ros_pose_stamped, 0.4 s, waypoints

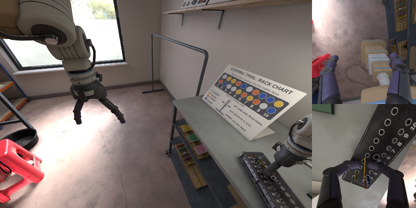R 301 -448 863, 0 0 -100, -39 92 0, 13, tips 0 -15 130, 0 15 130. L 400 177 1058, 0 0 -100, 0 -100 0, 126, tips 0 75 146, 0 -74 147. Base. Head -2 36. Camera 113 -5 1335, 81 -2 -59, -3 -100 0
right_pose: {position: {x: 0.3010, y: -0.4477, z: 0.8633}, orientation: {x: 0.197, y: -0.980, z: 0.001, w: 0.002}}
right_gripper: {position: 0.0130}
right_thumb: {thumb_x: 0.0000, thumb_y: -0.0148, thumb_z: 0.1299}
right_index: {index_x: 0.0000, index_y: 0.0148, index_z: 0.1304}
left_pose: {position: {x: 0.3998, y: 0.1769, z: 1.0582}, orientation: {x: -1.000, y: 0.000, z: 0.001, w: 0.001}}
left_gripper: {position: 0.1261}
left_thumb: {thumb_x: 0.0000, thumb_y: 0.0745, thumb_z: 0.1460}
left_index: {index_x: 0.0000, index_y: -0.0740, index_z: 0.1466}
base: {forward: 0.0000, left: 0.0000, turn_left: 0.000}
head: {pan: -0.032, tilt: 0.631}

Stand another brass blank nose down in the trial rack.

right_pose: {position: {x: 0.3010, y: -0.4476, z: 0.8632}, orientation: {x: 0.191, y: -0.982, z: 0.002, w: -0.003}}
right_gripper: {position: 0.0000}
right_thumb: {thumb_x: 0.0000, thumb_y: -0.0079, thumb_z: 0.1299}
right_index: {index_x: 0.0000, index_y: 0.0061, index_z: 0.1304}
left_pose: {position: {x: 0.3999, y: 0.1768, z: 1.0581}, orientation: {x: -1.000, y: 0.000, z: 0.001, w: 0.000}}
